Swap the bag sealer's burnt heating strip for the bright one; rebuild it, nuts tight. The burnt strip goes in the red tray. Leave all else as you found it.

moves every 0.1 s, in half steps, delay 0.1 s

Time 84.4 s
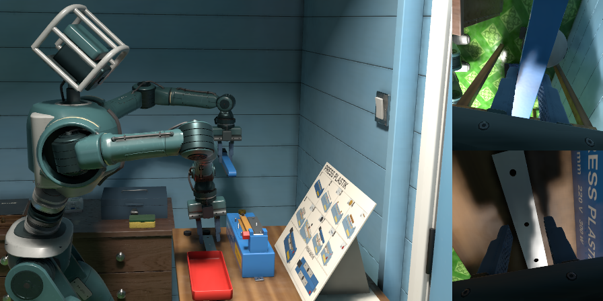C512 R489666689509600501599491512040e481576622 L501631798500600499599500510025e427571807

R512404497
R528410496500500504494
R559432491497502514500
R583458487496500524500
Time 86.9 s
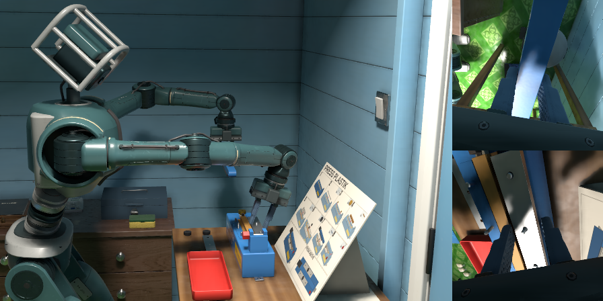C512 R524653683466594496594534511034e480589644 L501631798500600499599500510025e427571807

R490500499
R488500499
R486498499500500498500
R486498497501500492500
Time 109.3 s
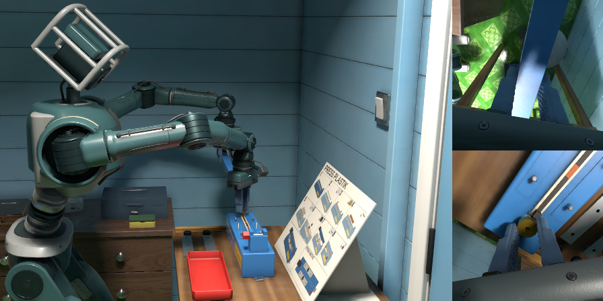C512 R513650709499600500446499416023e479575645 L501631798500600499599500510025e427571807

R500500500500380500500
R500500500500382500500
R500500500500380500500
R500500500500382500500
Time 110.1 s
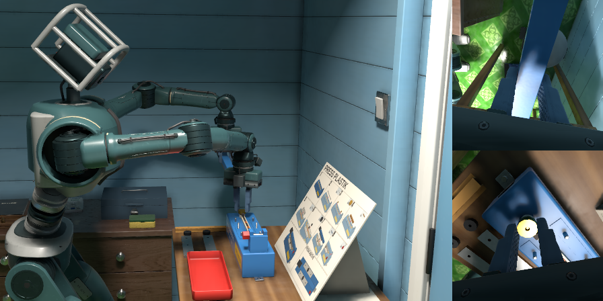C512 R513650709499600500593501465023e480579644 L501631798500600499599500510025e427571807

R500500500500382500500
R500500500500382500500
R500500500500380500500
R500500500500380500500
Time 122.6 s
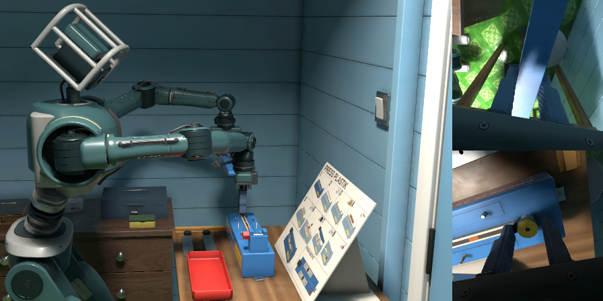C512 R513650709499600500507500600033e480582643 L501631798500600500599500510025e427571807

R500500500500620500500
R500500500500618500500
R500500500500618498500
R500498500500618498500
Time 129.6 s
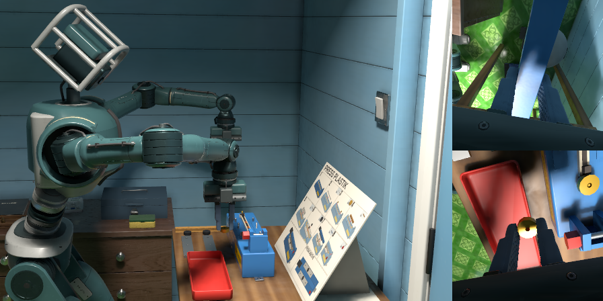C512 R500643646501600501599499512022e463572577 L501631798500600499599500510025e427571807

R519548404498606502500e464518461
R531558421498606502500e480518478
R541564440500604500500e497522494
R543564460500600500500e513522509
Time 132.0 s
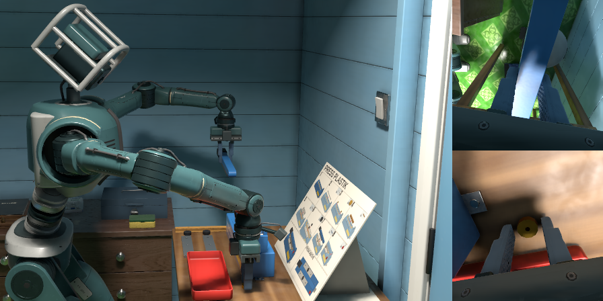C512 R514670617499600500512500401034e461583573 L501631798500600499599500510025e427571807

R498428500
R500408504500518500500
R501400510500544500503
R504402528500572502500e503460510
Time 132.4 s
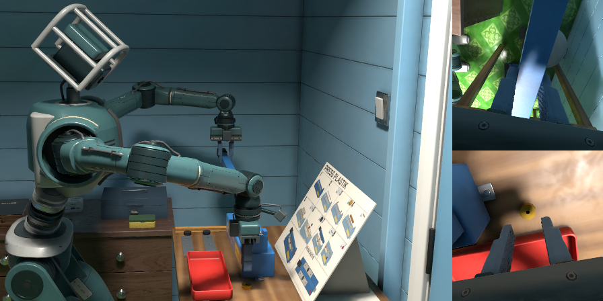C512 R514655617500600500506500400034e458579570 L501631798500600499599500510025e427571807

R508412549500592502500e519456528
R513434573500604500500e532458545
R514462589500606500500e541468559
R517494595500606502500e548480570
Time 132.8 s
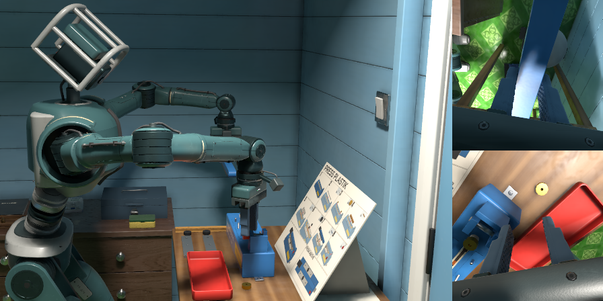C512 R516636627500600500445500416037e461570576 L501631798500600500599500510025e427571807

R517516597500606500500
R513534583500602500500
R512542567500594500500
R508542545502566500500
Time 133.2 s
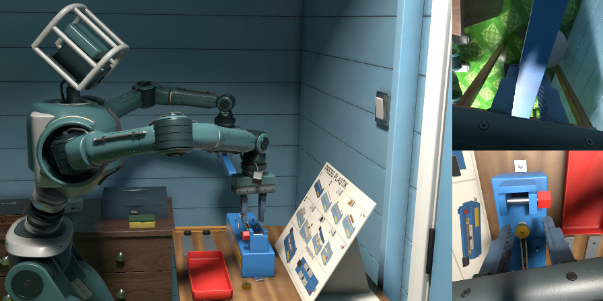C512 R519638647499600499402499479037e471567591 L501631798500600500599500510025e427571807

R504540526502532500500
R503534512
R500524504500502500500
R500512500
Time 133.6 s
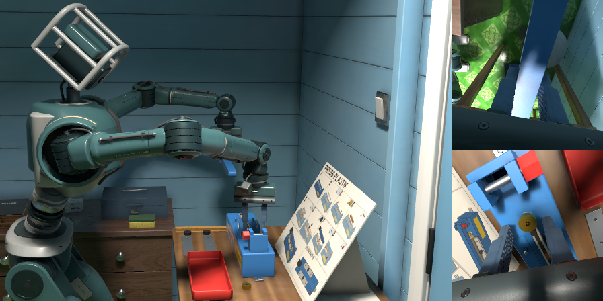C512 R520647654499600500401499511037e475571597 L501631798500600500599500510025e427571807

hold
hold
R500504500500500498496
R500508500
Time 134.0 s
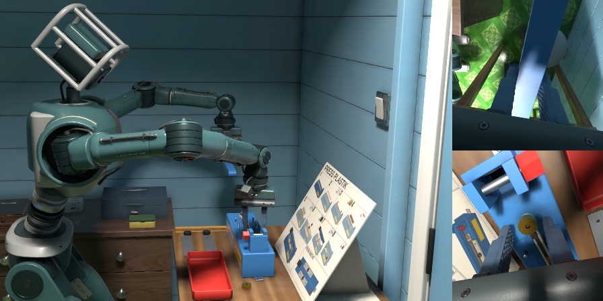C512 R520649654499600500401499511037e475571598 L501631798500600499599500510025e427571807

R498508500
R500504500500500500467
R500502500
hold
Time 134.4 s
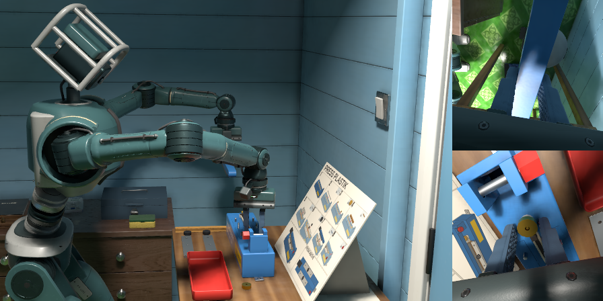C512 R520650655500600500401500511029e475572598 L501631798500600499599500510025e427571807

hold
R500500498500492500500
R500500498500450500500
R500500498500406500500
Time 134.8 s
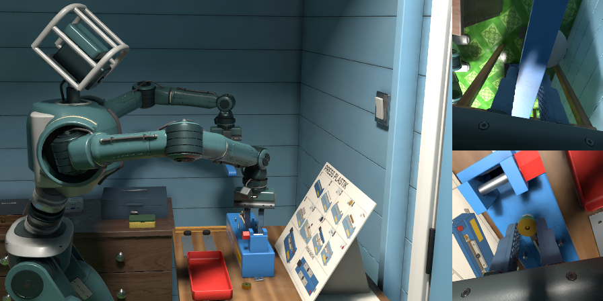C512 R520650655500600500400500509022e475572598 L501631798500600499599500510025e427571807

R500500498500386500500e500504498
R500500498500380500500
R500500498500382500500
R500500498498382498500
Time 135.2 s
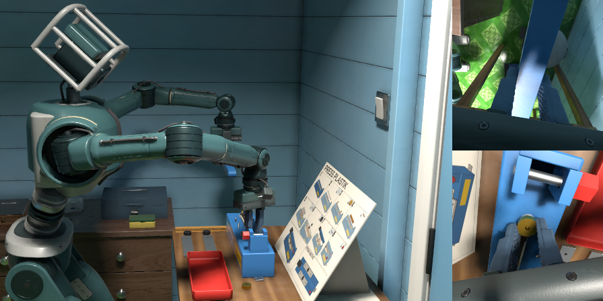C512 R520650655499600500423500436022e475574597 L501631798500600499599500510025e427571807

R502500500498382498500
R502500500500380500500
R502500500500380500500
R502500500500380500500e500502500
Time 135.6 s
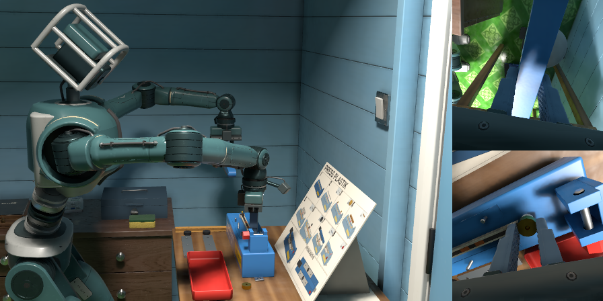C512 R520650655499600500491500400022e475576596 L501631798500600499599500510025e427571807

R502500500500382500500
R502500500500382498500
R502500502500380498500
R500500502500380500500
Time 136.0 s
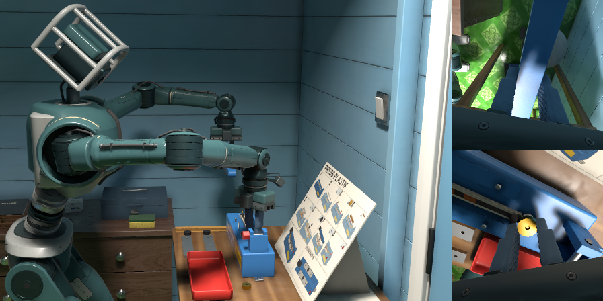C512 R520650654499600500572500430022e475577596 L501631798500600499599500510025e427571807

R500500502500380500500e500500500
R500500502500382500500
R500500502500380500500
R500500502500380500500
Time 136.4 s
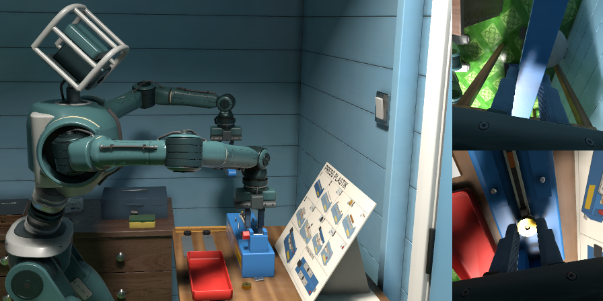C512 R520650654499600500599501512022e475578596 L501631798500600499599500510025e427571807

R498500502500380500500
R498500502500382500500
R498500500500380500500e500498500
R498500500498380500500
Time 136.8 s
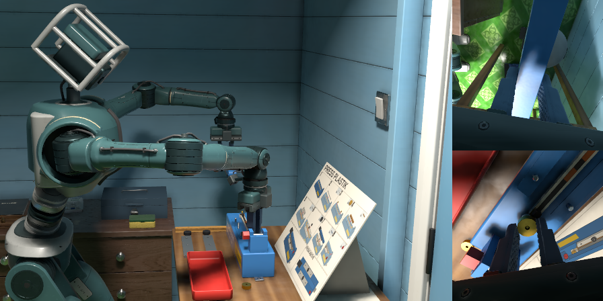C512 R520650654500600500543500590022e475580595 L501631798500600500599500510025e427571807

R498500500498380500500
R498500500498388500500
R498500500498430500500
R498500500498474500500
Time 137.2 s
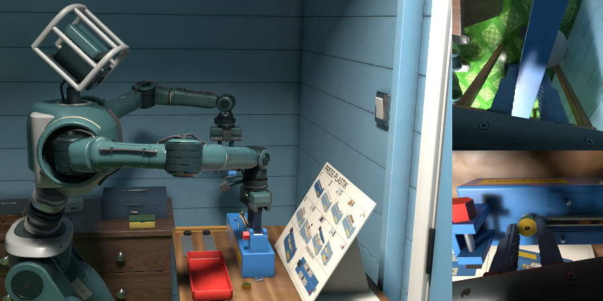C512 R520650655500600500467500594022e475581595 L501631798500600499599500510025e427571807

hold
hold
R498500498500550500511
R498500498500600500500
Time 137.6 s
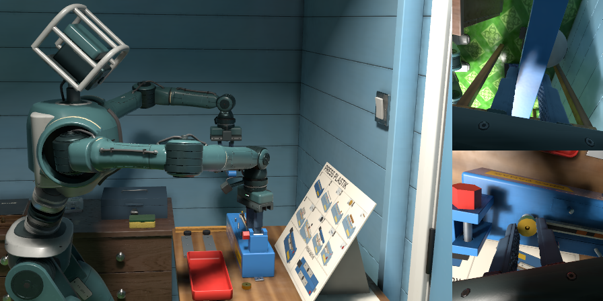C512 R520650655500600500448500585022e475581595 L501631798500600499599500510025e427571807

R500500500500620500500e500494502
R500500500500620500500
R500500500502618500500
R500500500502618500500e500490502
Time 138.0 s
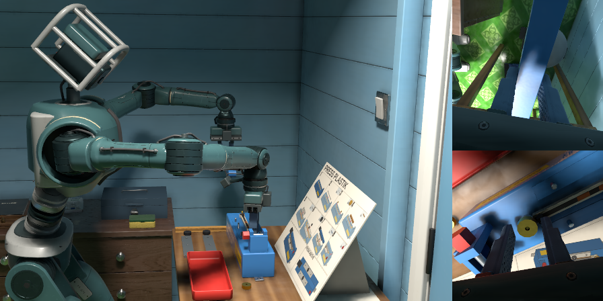C512 R520650655500600500527500596033e475580595 L501631798500600499599500510025e427571807

R500500500500620500500
R500498500500620500500
R500500500500618500500
R500500498502620500500
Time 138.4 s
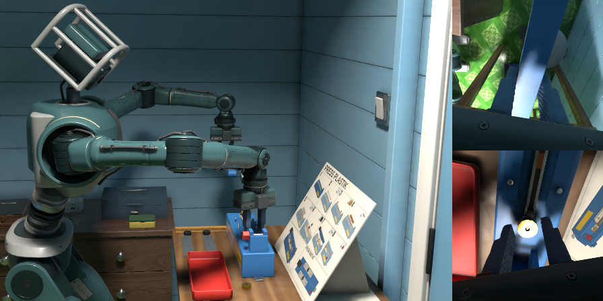C512 R520650655499600500592501540033e475579596 L501631798500600499599500510025e427571807

R500500500502618500500
R500500500500618500500e500490504
R500500500500618500500
R500500500500620500500
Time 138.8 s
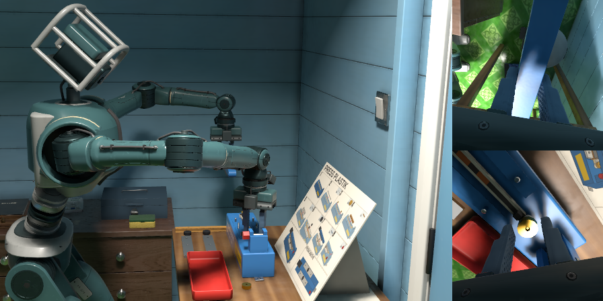C512 R520650655499600500589501454033e475578596 L501631798500600500599500510025e427571807

R500500500500618500500
R500500500500618500500e498486502
R500500500500620500500
R500500500500620500500
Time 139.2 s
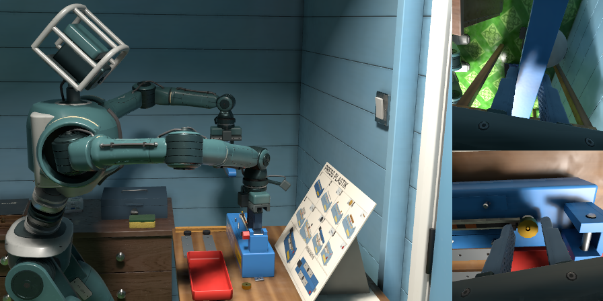C512 R520650655499600500530500405033e475576596 L501631798500600500599500510025e427571807

R498500500500620500500
R498500500500620500500
R500500500500618500500
R500500500500618500500
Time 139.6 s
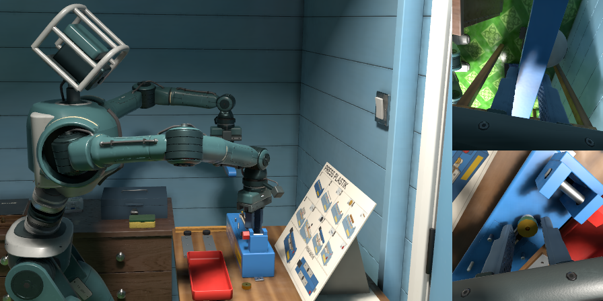C512 R520650655499600500435499424033e475574597 L501631798500600499599500510025e427571807

R500500498500618500500e498484504
R500498498500604500467
R500498500500520500500
R500500500500430500500
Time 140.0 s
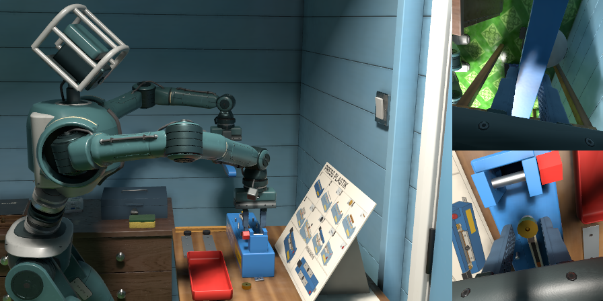C512 R520650654499600500400499498031e475572598 L501631798500600499599500510025e427571807

R500502500500388500500
R500502500500382500500
R500502500500382500500
R500502500500380500500e500504498
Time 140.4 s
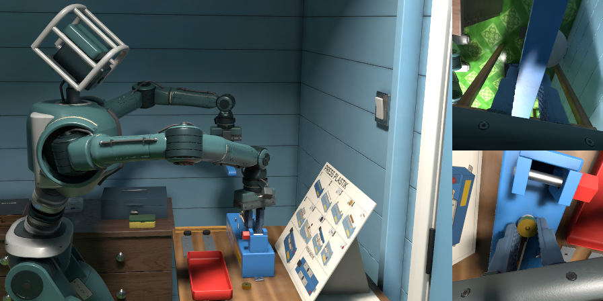C512 R520650655499600500423499436024e475574597 L501631798500600499599500510025e427571807

R500502500500380500500
R500502500500380500500
R500502500500382500500
R500502500500382498500
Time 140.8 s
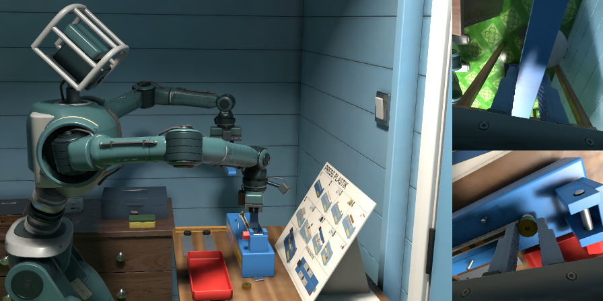C512 R520650655499600500502500400024e475576596 L501631798500600500599500510025e427571807

R500502500500380498500
R500502500498380500500e500502500
R500502500498382500500
R500502500500380500500
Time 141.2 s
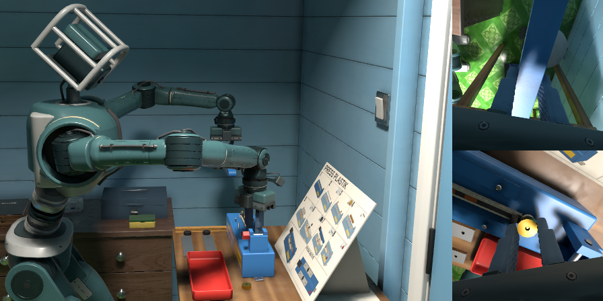C512 R520650654499600500579500439024e475577596 L501631798500600500599500510025e427571807

R500502500500380500500
R500502500500382500500
R500502500500380500500
R500502500500382500500e500502500
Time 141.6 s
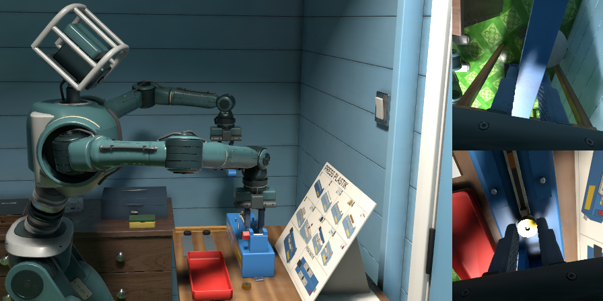C512 R520650654499600500599501513024e475579595 L501631798500600500599500510025e427571807

R500502500500380500500
R500502500500380500500
R500502500500382500500
R500502500500382500500
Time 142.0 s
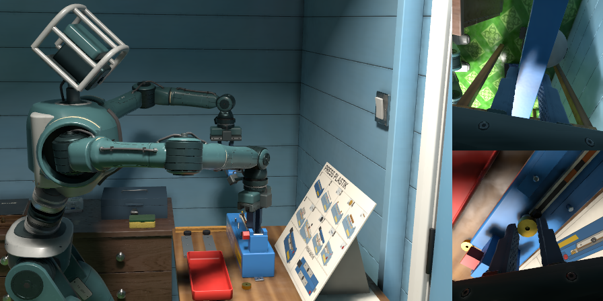C512 R520650654499600500552500585024e475580595 L501631798500600499599500510025e427571807

R500500500500380500500e500500500
R500500500500388500500
R500500500500430500500
hold
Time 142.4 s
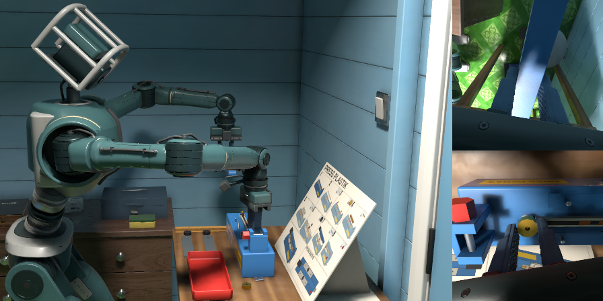C512 R520650655499600500458499591024e475581595 L501631798500600499599500510025e427571807

R500502500500496498500
hold
hold
R500502500500550500510
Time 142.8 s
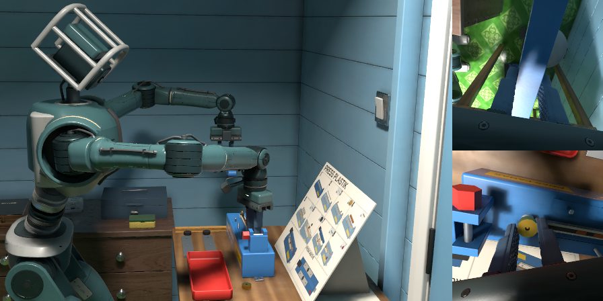C512 R520650655500600500448500585024e475581595 L501631798500600500599500510025e427571807

R500502500500600500500
R500502500500618500500e500494502
R500500500500620500500
R500498500500618500500
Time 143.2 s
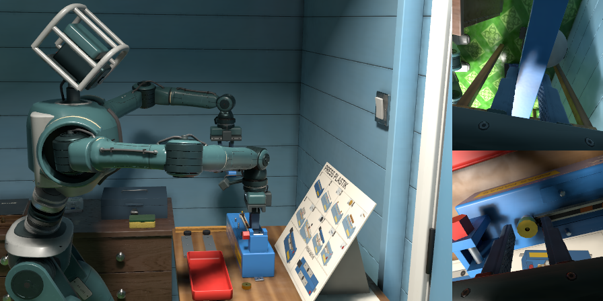C512 R520650655500600500493500600034e475581595 L501631798500600499599500510025e427571807

R498500498502620500500e500494500
R498500498502620500500
R500498500502620500500
R502498500500618500500e500490504
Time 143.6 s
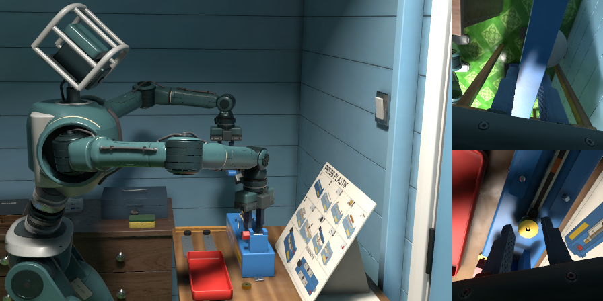C512 R520650654500600500573500568034e475579595 L501631798500600499599500510025e427571807

R500500500500618500500
R498500500502620500500
R500500500502620500500
R500500498500620500500
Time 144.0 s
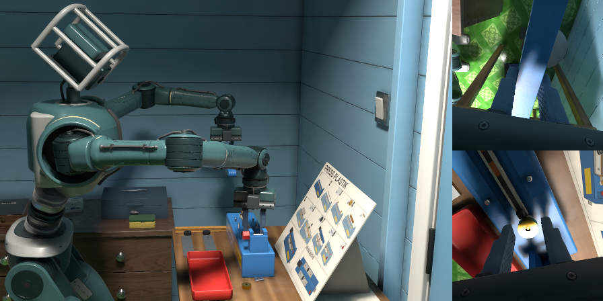C512 R520650655500600500599500486034e475578596 L501631798500600499599500510025e427571807

R500500500500618500500e500488504
R500500500500618500500
R500500500500620500500
R500500500500618500500
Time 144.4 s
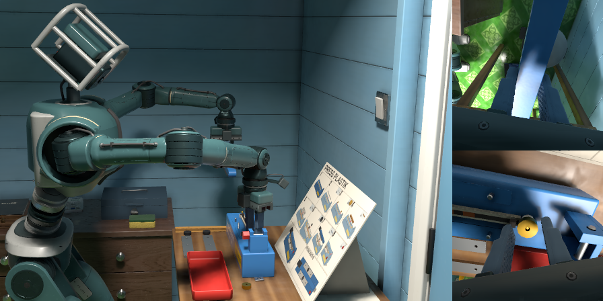C512 R520650655500600500540500409034e475576596 L501631798500600499599500510025e427571807

R500500500502618500500
R500500500502618500500e498490500
R500500500500620500500
R500498500500618500500
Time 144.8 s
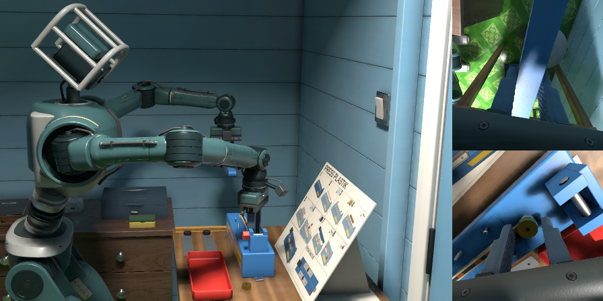C512 R520650655499600500464500407034e475575596 L501631798500600499599500510025e427571807

R498500500500618500500
R498500498500618500500e501486506
R500500500500602500466
R500500500500520500500
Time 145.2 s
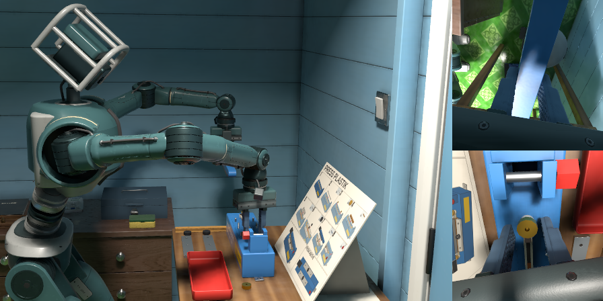C512 R520650654500600500402500480034e475573597 L501631798500600499599500510025e427571807

R500500500500430500500
R500500500500388500500
R500500500500380500500
R500500500500382500500
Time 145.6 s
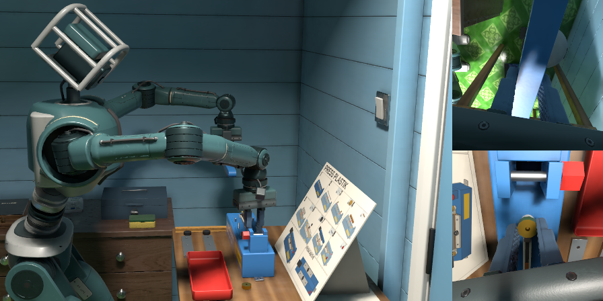C512 R520650655500600500407500464022e475574597 L501631798500600499599500510025e427571807

R500500500498382500500e500504500
R500500500498382500500
R500500500500380500500
R500500500500380500500
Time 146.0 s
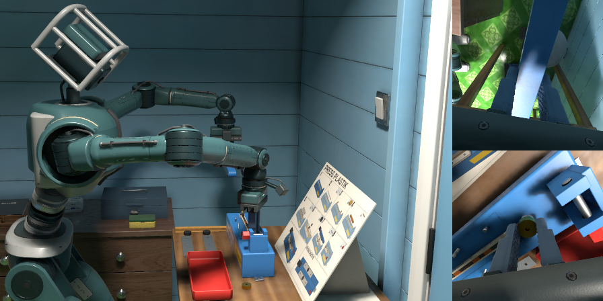C512 R520650655500600500479500402022e475575596 L501631798500600499599500510025e427571807

R500500500500382500500
R500500500500380500500e500504498
R500500500498380500500
R500500500498380500500
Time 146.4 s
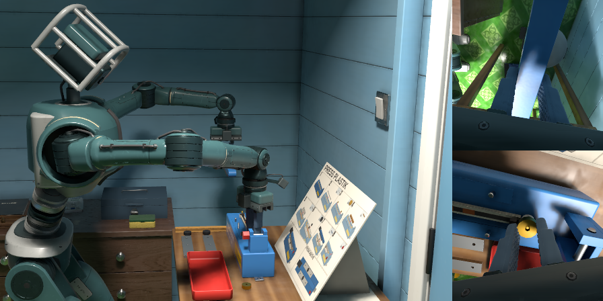C512 R520650654500600500563500423022e475577596 L501631798500600499599500510025e427571807

R500500500500382500500
R500500500500380500500e500500500
R500500500500380500500
R500500500500382500500
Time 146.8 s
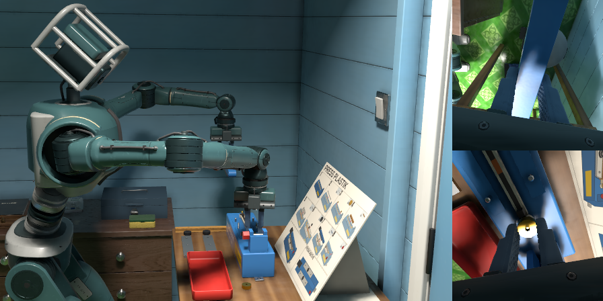C512 R520650654499600500600501502022e475578596 L501631798500600500599500510025e427571807

R500500500500380500500
R500500500500380500500
R500500500500382500500
R500500500500380500500e500500500
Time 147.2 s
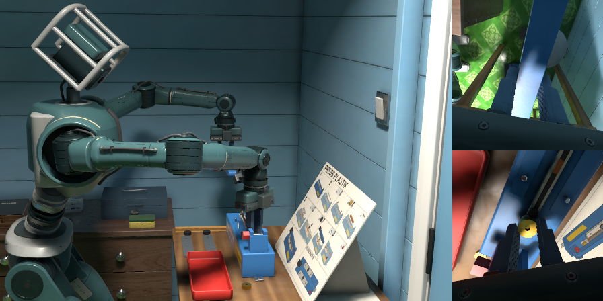C512 R520650654499600500562500579022e475580595 L501631798500600499599500510025e427571807

R500500500500380500500
R500500500500382498500
R500500500500390498500
R500500500498430500500
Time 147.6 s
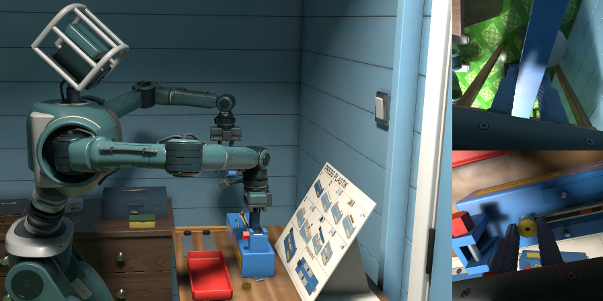C512 R520650655499600500488500599022e475581595 L501631798500600499599500510025e427571807

hold
R500500500500496500500
hold
hold
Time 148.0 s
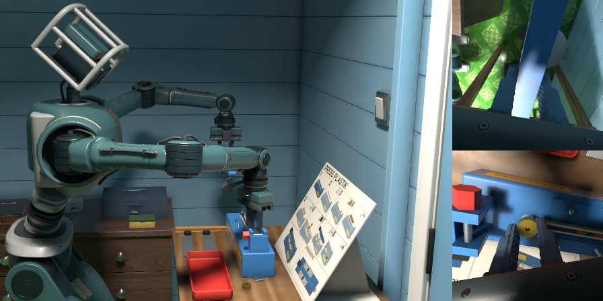C512 R520650655499600500448500586022e475581595 L501631798500600499599500510025e427571807

R500500500500550500511
R500500500500600500500e500492502
R500500500500616500500
R500498500502618498500
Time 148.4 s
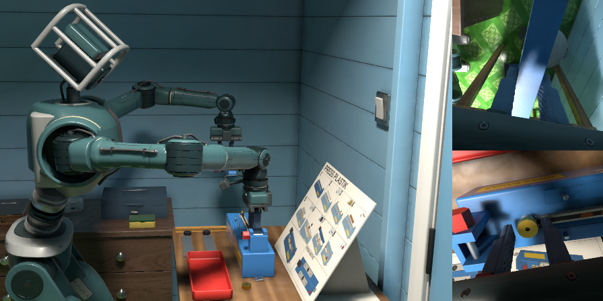C512 R520650655499600500482500598033e476581595 L501631798500600499599500510025e427571807

R498500498500618500500
R498500498500620500500
R500500500500618500500e500488504
R500500500502618500500
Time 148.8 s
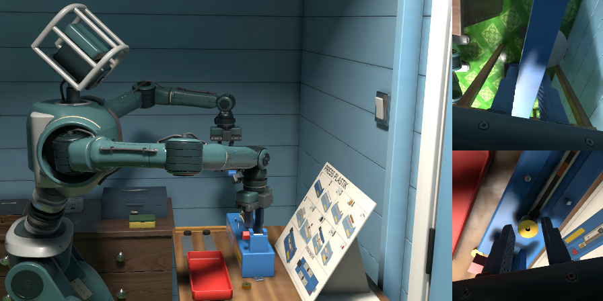C512 R520650654500600500573501568033e475580595 L501631798500600499599500510025e427571807

R500500500502620500500
R500500500500618500500
R500500500500618500500
R500500500500620500500
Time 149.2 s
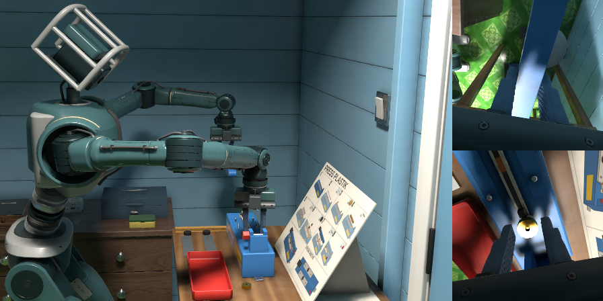C512 R520650655499600500599501486033e475579596 L501631798500600500599500510025e427571807

R500500498500620500500e500492502
R500498500500620498500
R500498500500618498500
R500500500502618500500e500488504
